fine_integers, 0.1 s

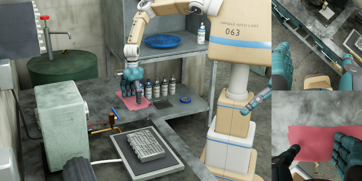R 222 -543 34, 9 8 -99, -70 -71 -12, 103, tips 0 -66 180, 43 63 183, 14 63 183, -14 63 183, -43 63 183. L 595 176 248, 53 -21 -82, -6 -98 21, 156, tips 0 97 180, 43 -93 183, 14 -93 183, -14 -93 183, -43 -93 183. Camera 1656 127 837, -82 -38 -44, -41 91 -2
22239,-54326,3424,-28065,11557,-749,10252,0,-6578,18046,4273,6254,18345,1424,6255,18345,-1424,6254,18345,-4273,6254,18345,59455,17577,24815,28066,9,8204,15640,0,9661,18023,4273,-9337,18344,1424,-9338,18343,-1425,-9337,18344,-4273,-9338,18344

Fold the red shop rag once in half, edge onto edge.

22308,-54223,3143,-28301,10940,-694,10346,0,-6638,18041,4273,6215,18344,1424,6346,18344,-1424,6374,18356,-4273,6207,18346,59449,17617,24810,28062,7,8208,15640,0,9662,18022,4273,-9339,18343,1424,-9339,18343,-1424,-9339,18343,-4273,-9339,18343
